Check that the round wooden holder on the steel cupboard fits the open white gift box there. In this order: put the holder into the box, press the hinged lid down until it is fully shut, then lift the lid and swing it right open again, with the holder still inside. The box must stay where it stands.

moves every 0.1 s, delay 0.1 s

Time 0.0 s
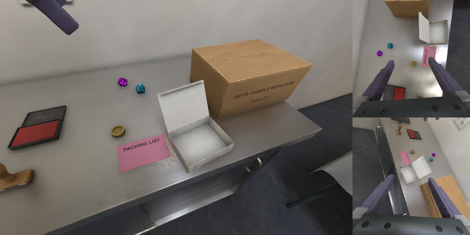C547 R555507271428563529507465593080e592489202 L464512304532589534553513416080e397476262

hold
L501501499
L506502497499503498500
L514504493497507494500
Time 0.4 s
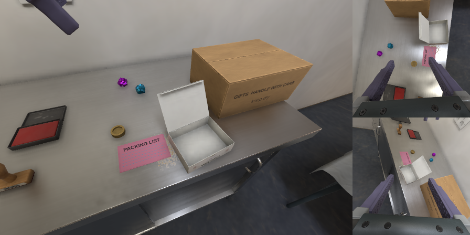C547 R555507271428563529507465593080e592489202 L465513304532589534553513416080e397476262

L524507488496511490500e501512498
L534508483495515485500e503513498
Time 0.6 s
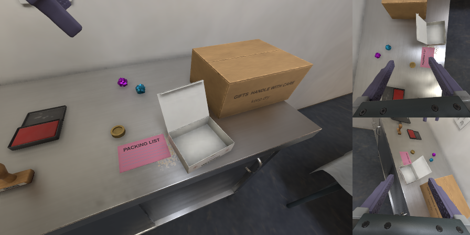C547 R555507271428563529507465593080e592489202 L467513303536588531550510414080e397477262

L542505479495518481500e502517497
L549500477495519475500e504524495
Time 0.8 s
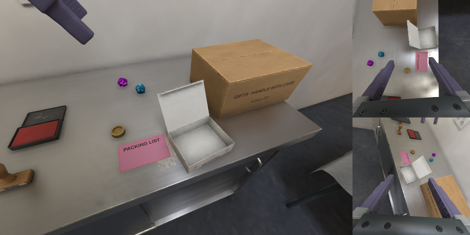C547 R555507271428563529507465593080e592489202 L473515300546585525542503409080e397479262

L551493477497517470500e504528491
L550485481499514465500e505530487
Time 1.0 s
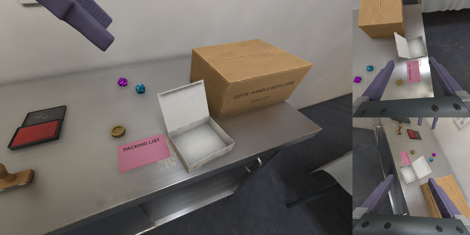C547 R555507271428563529507465593080e592489202 L485515294566574512526492404080e399487260

L546479489501508461500e506532484
L538474501503500460500e507532480
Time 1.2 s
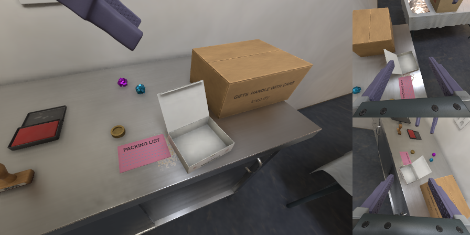C547 R555507271428563529507465593080e592489202 L492513291579561506517488402080e399490259

L526474515505490461500e508532476
L512479529506481464500e509531472
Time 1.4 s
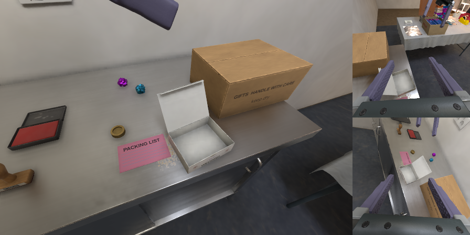C547 R555507271428563529507465593080e592489202 L502507291595532507512485402080e401499253

L496491542505472471500e510530469
L480508550502464479500e511527467
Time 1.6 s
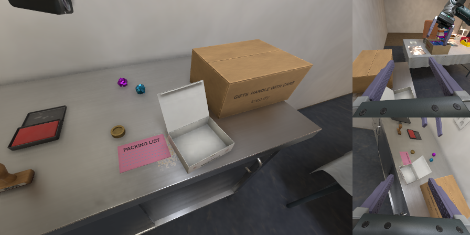C547 R555507271428563529507465593080e592489202 L504503295598513517519485403080e402502251

L467528550499460489500e511523465
L456548543495458498500e512519463
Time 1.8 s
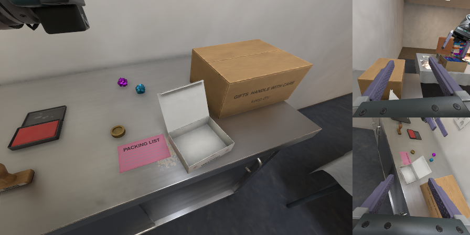C547 R555507271428563529507465593080e592489202 L500504305592497539538481409080e404507244

L449565532491459507500e512515463
L446576517486462513500e512511465
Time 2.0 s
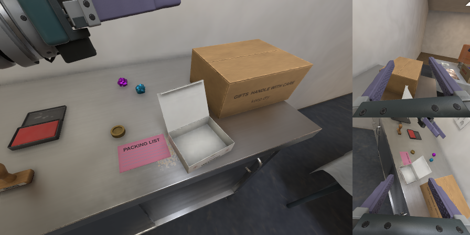C547 R555507271428563529507465593080e592489202 L492512314577496564561477424080e407512237

L446583501482467518500e511508468
L450581487480473520500e510505471
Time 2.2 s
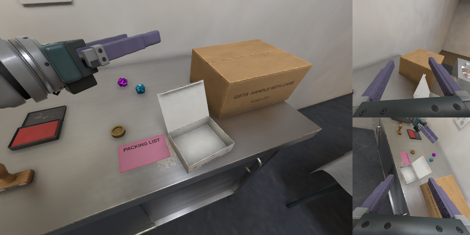C547 R555507271428563529507465593080e592489202 L479531318553512584584477451080e411515226

L456575476480479521500e509503474
L463564470480485519500e508502478
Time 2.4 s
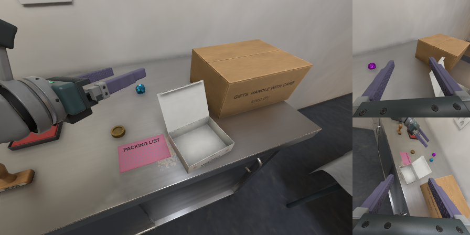C547 R555507271428563529507465593080e592489202 L471544316539526588592482465080e412515223

L471552469482489516500e507501482
L478540473485492512500e506500487
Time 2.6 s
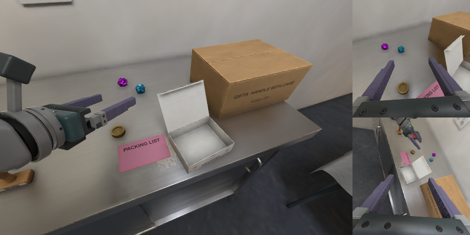C547 R555507271428563529507465593080e592489202 L464557310524542587597491477080e413516219

L487526481490496508500e504500492
L494512490495498504500e502500496
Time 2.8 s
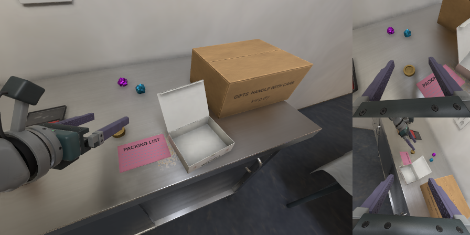C547 R555507271428563529507465593080e592489202 L459566305515553583599497484080e415516216

hold
L500500500
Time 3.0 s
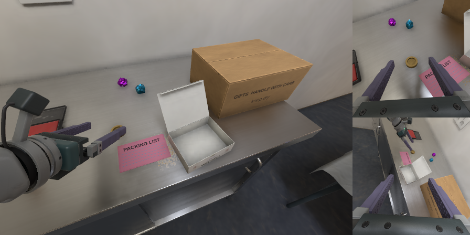C547 R555507271428563529507465593080e592489202 L458569302512557581599500485080e415516214

hold
hold
L501505505500500499479
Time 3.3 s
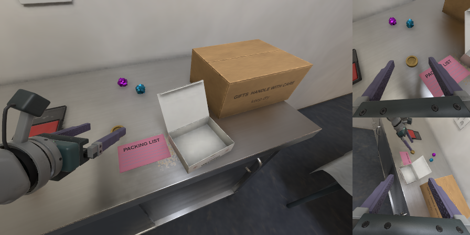C547 R555507271428563529507465593080e592489202 L457569302512557581599500486080e415516214

L501511510
L502518515
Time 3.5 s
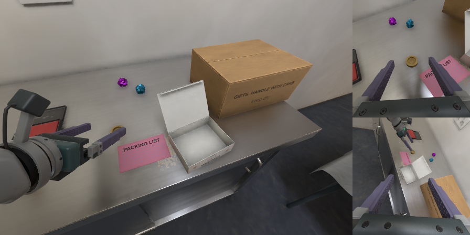C547 R555507271428563529507465593080e592489202 L458570303512557581599500486080e416517216

L503521517
L503521517
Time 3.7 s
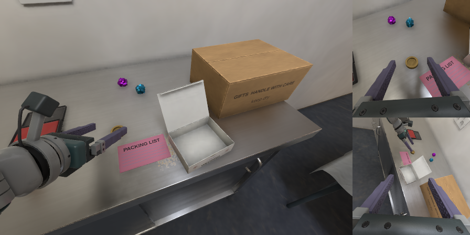C547 R555507271428563529507465593080e592489202 L458573305512557581599500486069e417518217

L502518514
L501514510
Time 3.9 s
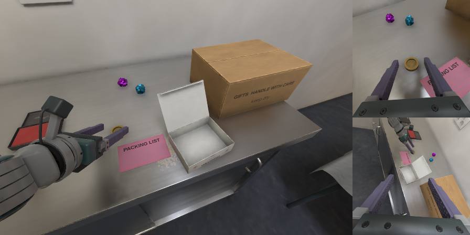C547 R555507271428563529507465593080e592489202 L459578310512557581599499486059e421521221

L501511507
L501506504
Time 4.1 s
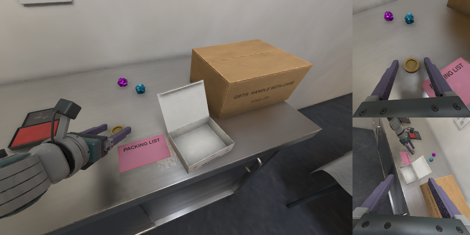C547 R555507271428563529507465593080e592489202 L459580311512557581599500486059e422521222

hold
hold
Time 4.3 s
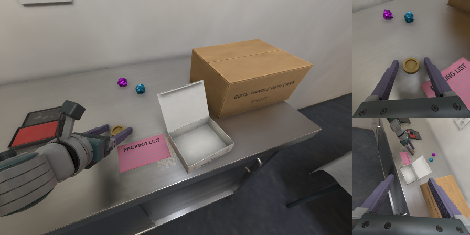C547 R555507271428563529507465593080e592489202 L459582312512557581599499486059e423522223

hold
L500499500500500500474
hold
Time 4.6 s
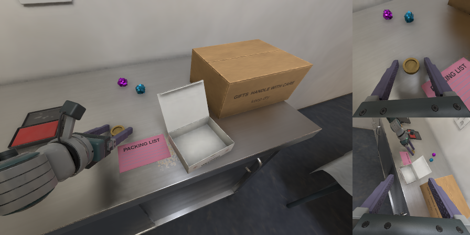C547 R555507271428563529507465593080e592489202 L459582312512557581599499486059e423522223

L500500500
hold
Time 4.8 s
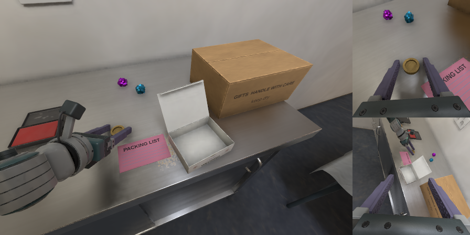C547 R555507271428563529507465593080e592489202 L459581312512557581599499486049e423522223

hold
hold
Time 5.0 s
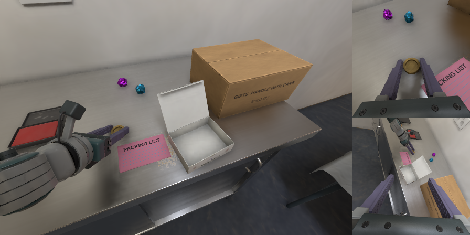C547 R555507271428563529507465593080e592489202 L459582312512557581599499486038e423522223

L499493499
L499481497500500500495
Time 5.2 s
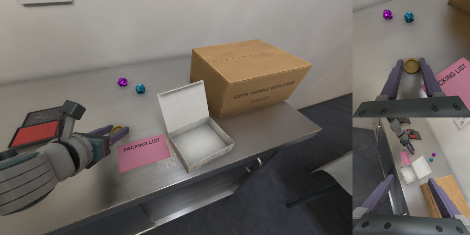C547 R555507271428563529507465593080e592489202 L459582312512557581599499486038e423522223

L506473493500503500500
L518471488500509500500
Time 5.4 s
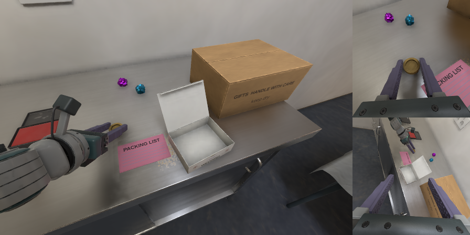C547 R555507271428563529507465593080e592489202 L459577311512557581599499486038e421521223

L531476484500515500500
L540485483500518500500
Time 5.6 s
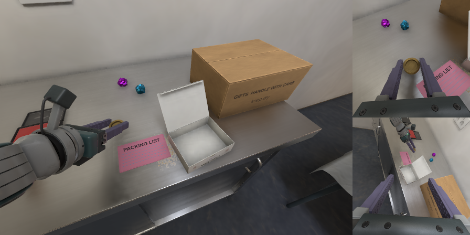C547 R555507271428563529507465593080e592489202 L463571309518557580598500478038e417519223

L545493483501520500500
L546495482500521499500
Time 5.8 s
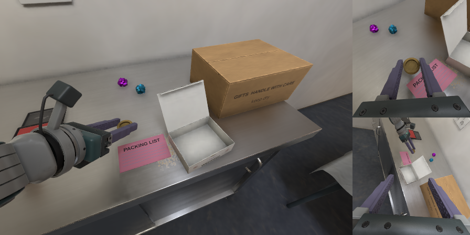C547 R555507271428563529507465593080e592489202 L472569305528558577594500466038e414517225

L545496482500521500500e498500516
L545495482500521500500
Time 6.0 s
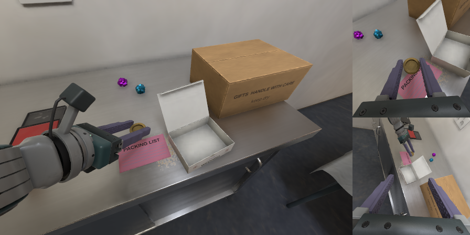C547 R555507271428563529507465593080e592489202 L481568302539557572588500453038e414517228

L546496484500521499500
L545497487500521499500
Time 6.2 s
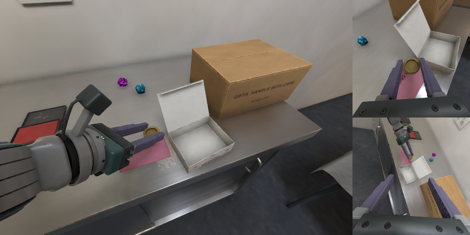C547 R555507271428563529507465593080e592489202 L490567298548557566581500441038e414518231

L545500494500521500500
L545502502500521500500
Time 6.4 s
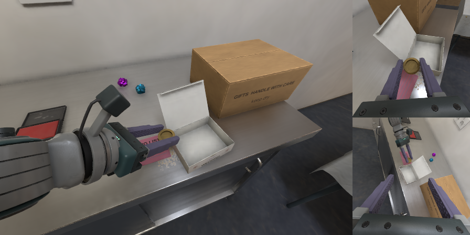C547 R555507271428563529507465593080e592489202 L499567296558557559572500430038e415518237

L542506509499520500500
L539513513499519500500
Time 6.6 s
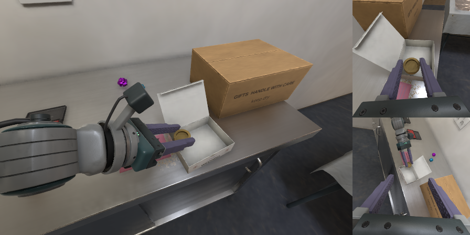C547 R555507271428563529507465593080e592489202 L510568297567557548558500419038e420517250

L530520512500515500500
L517526508500508500500
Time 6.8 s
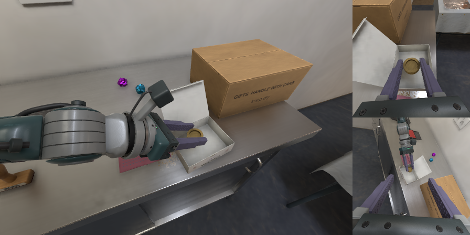C547 R555507271428563529507465593080e592489202 L515570299571557542551500414038e422517254

L505527502
L501523500
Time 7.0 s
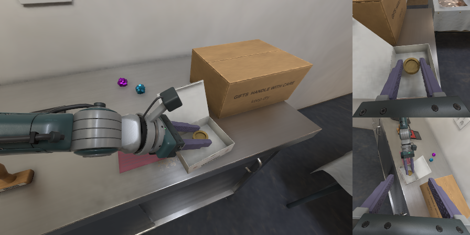C547 R555507271428563529507465593080e592489202 L518575300573557539547500412038e427517259

L500514500
L500506500
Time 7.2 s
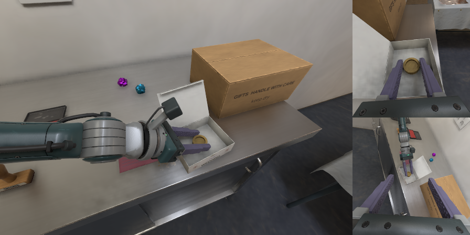C547 R555507271428563529507465593080e592489202 L518580300573557539547500412038e429518258

L499502500
hold
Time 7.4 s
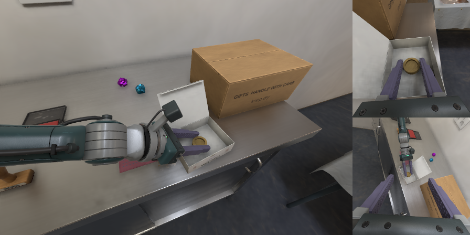C547 R555507271428563529507465593080e592489202 L518580300573557539547500412038e430519257

hold
R495510496499505502460 L500500500500500500521
R490522491497511503460 L500498500
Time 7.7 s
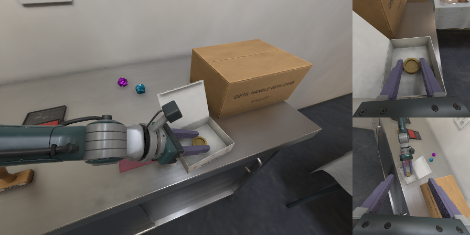C547 R555507271428563530508465593080e592489200 L518581300573557539547500412038e430519257

R485536485495517505460 L501489497
R482543482495521507460 L502478496500500501500
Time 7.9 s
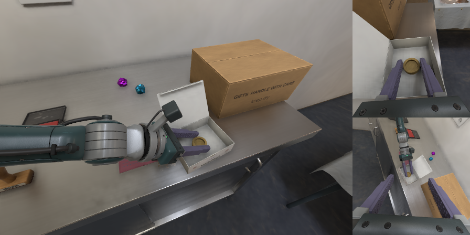C547 R554511270429562533514466593079e592491197 L518580300573557539547500412044e430519257

R480547479495523508460 L502467497501499505500e489492506
R479547478494523508460 L501463499502498509500e492491509
